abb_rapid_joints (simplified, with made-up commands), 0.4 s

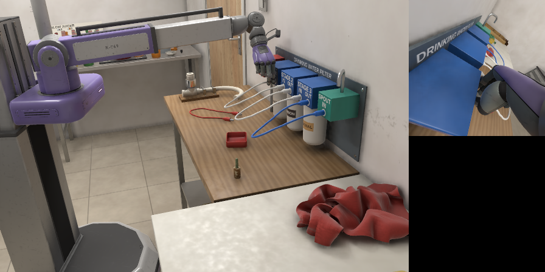R joints -18 92 265 -37 -92 98, 808 128 991, 8 2 -100, 18 -98 0, 7, tips 14 38 121, 23 61 123, 5 60 124, -8 29 64, -17 31 57. Torso joints 660. Base. Camera 683 -1296 1415, -9 91 -41, 100 7 -6
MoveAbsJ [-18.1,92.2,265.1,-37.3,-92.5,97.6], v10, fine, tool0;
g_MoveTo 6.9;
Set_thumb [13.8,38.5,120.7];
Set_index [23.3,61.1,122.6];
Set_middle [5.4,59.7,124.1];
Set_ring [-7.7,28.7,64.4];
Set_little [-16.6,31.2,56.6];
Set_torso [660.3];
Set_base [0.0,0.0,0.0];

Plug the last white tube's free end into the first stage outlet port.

MoveAbsJ [-17.9,92.4,253.5,-37.0,-91.7,97.1], v150, fine, tool0;
g_MoveTo 0.0;
Set_thumb [25.1,86.3,81.9];
Set_index [17.7,27.4,106.5];
Set_middle [3.7,27.2,102.8];
Set_ring [-8.2,29.3,63.6];
Set_little [-15.9,31.5,57.5];
Set_base [0.5,0.3,0.1];
